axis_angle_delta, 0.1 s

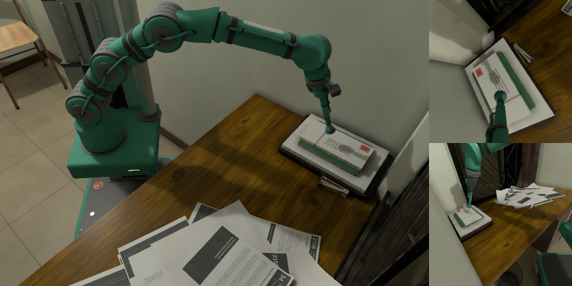R 195 784 124, 7 40 -91, 39 -86 -34, 40. Camera 873 355 833, -67 5 -74, 7 100 0

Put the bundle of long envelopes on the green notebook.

position: -0.4 -1.8 1.5; rotation: 0.97 -0.23 0.00 3.5
